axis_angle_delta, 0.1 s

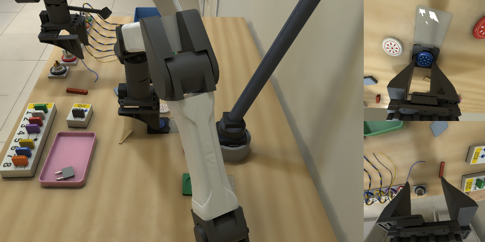R 399 -295 118, -3 -1 -100, 0 100 -1, 75. L 183 -82 20, 1 2 -100, 0 100 2, 39. Camera 153 561 600, -4 -74 -67, -100 4 2

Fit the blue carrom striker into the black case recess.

left position: 0.0 0.0 0.0; gripper: 5.4
